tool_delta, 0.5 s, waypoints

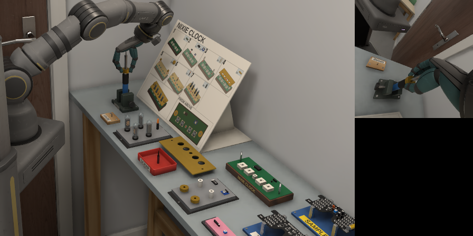R -125 722 1722, 0 100 0, -100 0 -1, 16, tips 13 24 105, 20 53 105, 5 54 105. Camera 1659, 3 46 89, 100 -6 0

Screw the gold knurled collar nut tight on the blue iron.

R500501500500501637485t500511497i499496499m500495498
